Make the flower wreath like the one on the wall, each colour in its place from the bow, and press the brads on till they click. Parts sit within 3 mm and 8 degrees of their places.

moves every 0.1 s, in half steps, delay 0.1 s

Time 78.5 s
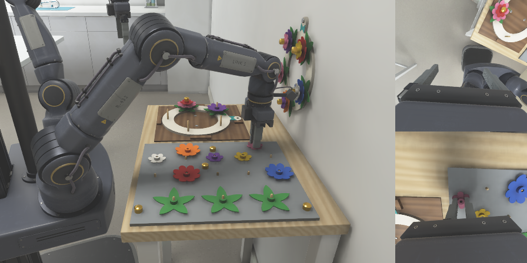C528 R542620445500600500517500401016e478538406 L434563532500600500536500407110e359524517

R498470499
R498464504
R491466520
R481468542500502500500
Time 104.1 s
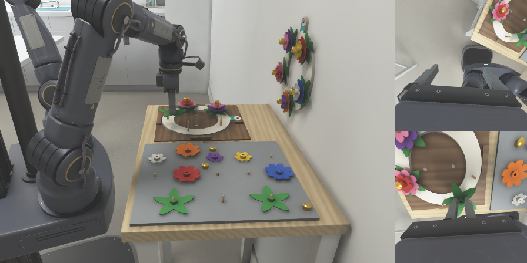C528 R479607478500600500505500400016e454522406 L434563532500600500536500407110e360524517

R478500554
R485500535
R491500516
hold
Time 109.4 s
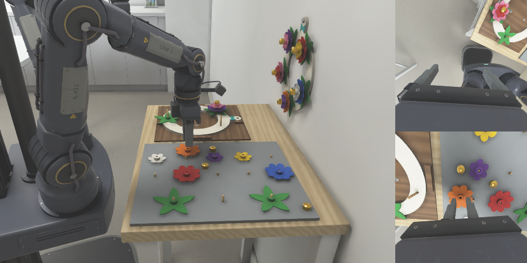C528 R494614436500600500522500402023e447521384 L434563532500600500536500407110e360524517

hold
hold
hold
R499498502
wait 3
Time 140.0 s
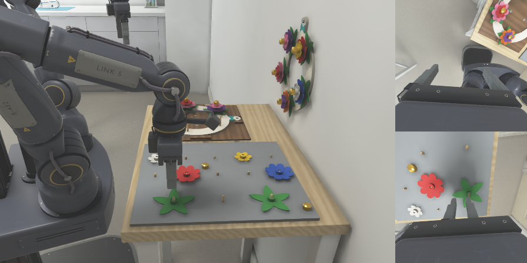C528 R486612385500600501505501400022e417523363 L434563531500600500536500407110e360524517

R502514490
R498510499
hold
hold
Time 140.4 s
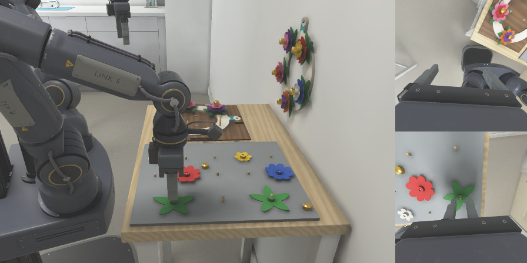C528 R487614381500600500505500400022e418523364 L434563531500600500536500407110e360524517

hold
hold
R500500500
R501500503
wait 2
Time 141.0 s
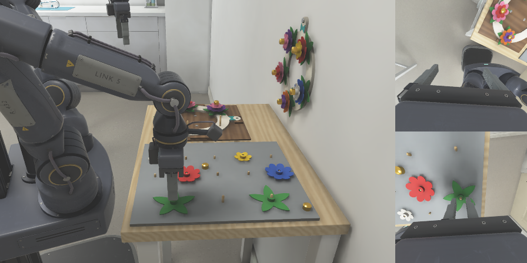C528 R487615382500600500505500400022e418523364 L434563531500600500536500407110e360524517

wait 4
R498512499
R498524499
R498528499
R500522500
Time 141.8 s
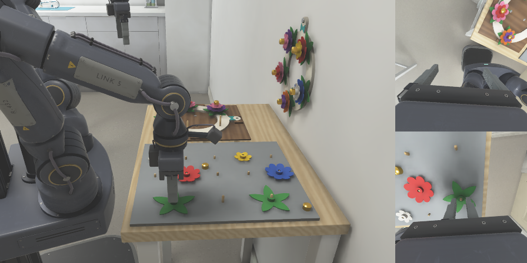C528 R487617382500600500505500400022e419523365 L434563531500600500536500407110e360524517

R500512500
R498504499
hold
R498498499500500500493
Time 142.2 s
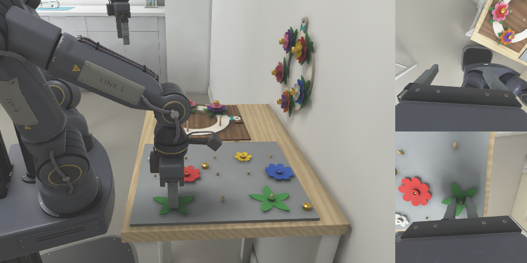C528 R487620382500600500505500400022e421522366 L434563531500600500536500407110e360524517

hold
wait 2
R500500500
hold
hold
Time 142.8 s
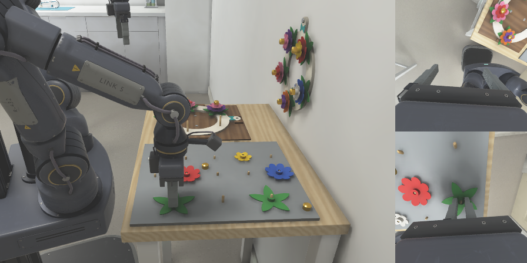C528 R487620382500600500505500400016e421522366 L434563531500600500536500407110e360524517

hold
R500488500
R500476500
R498462499
R500454504
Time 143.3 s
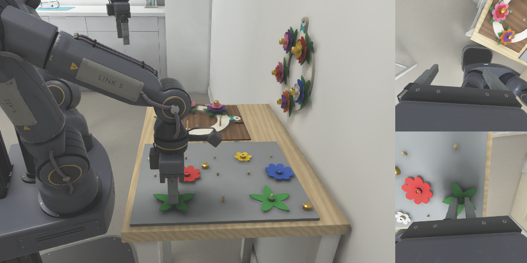C528 R487617382500600500505500400016e420522365 L434563531500600500536500407110e360524517

R508462527
R518474554
R526482579
R530484594
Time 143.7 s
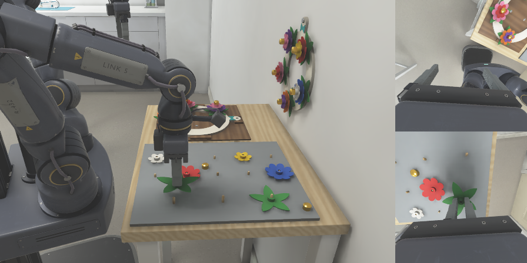C528 R489610389500600500505500400016e420523365 L434563531500600500536500407110e360524517

R534488605
R534490607
R534492605
R534494605
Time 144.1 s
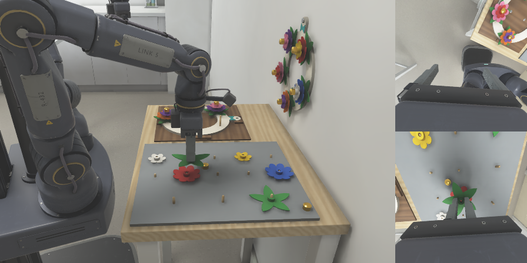C528 R497607411500600500505500400016e433521371 L434563531500600500536500407110e360524517

R535496603
R534496605
R533498602
R532498601
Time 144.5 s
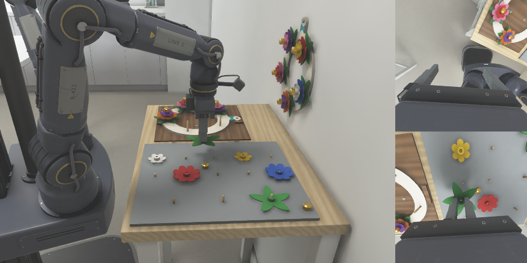C528 R505607433500600500505500400016e447521384 L434563531500600500536500407110e360524517

R532498601
R533498604
R533500602
R534502600
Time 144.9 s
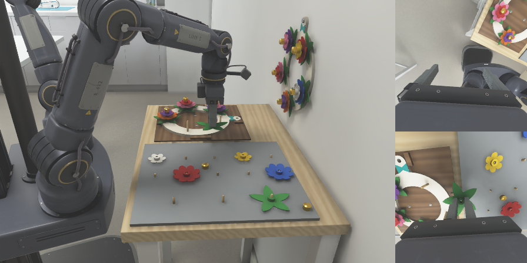C528 R512607455500600500505500400016e458524399 L434563532500600500536500407110e360524517

R530502590
R525502577
R519502556
R512502538
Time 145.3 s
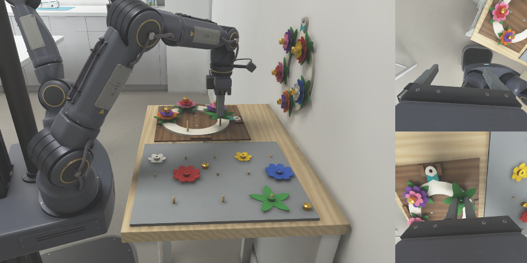C528 R518607473500600500505500400016e467531415 L434563532500600500536500407110e359524517

R506500516
hold
R499498497
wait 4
R498498495
hold
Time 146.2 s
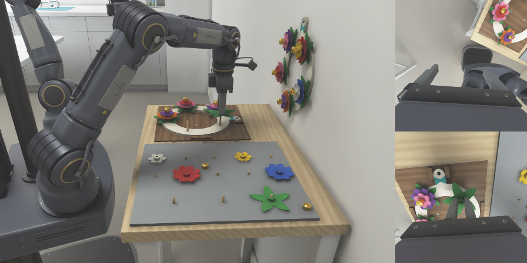C528 R520608477500600500505500400016e469533419 L434563532500600500536500407110e359524517

hold
hold
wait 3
R498504499
R496508498
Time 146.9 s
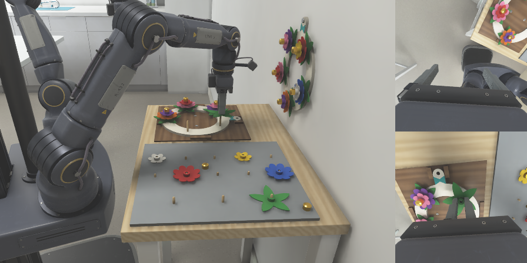C528 R520608476500600500505500400016e469533419 L434563532500600500536500407110e359524517

R496514498
R496518498
R499530497
R499538497
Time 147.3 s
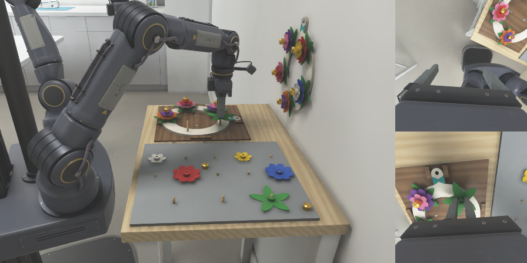C528 R519611476500600500505500400016e469533419 L434563532500600500536500407110e359524517

R499536497
R498528499
R498516499
R498506499500500500507
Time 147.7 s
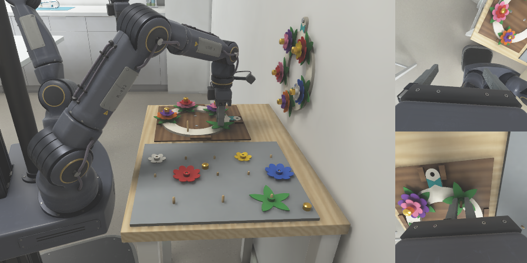C528 R519618476500600500505500400016e470535420 L434563532500600500536500407110e359524517

hold
hold
R499500497
hold
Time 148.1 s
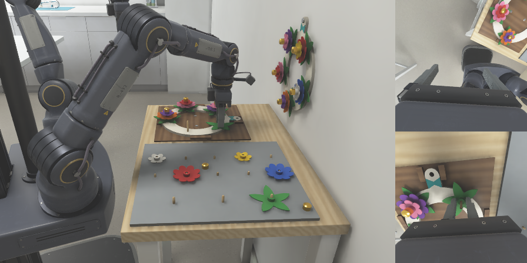C528 R519619476500600500505500400023e471535420 L434563532500600500536500407110e359524517

hold
R498498499
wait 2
R498484499
R499468497
R499452497
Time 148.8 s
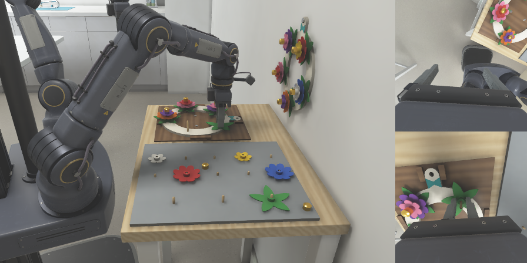C528 R519618476500600500505500400023e470535420 L434563532500600500536500407110e359524517

R496448494
R488458468
R477476437
R469488407
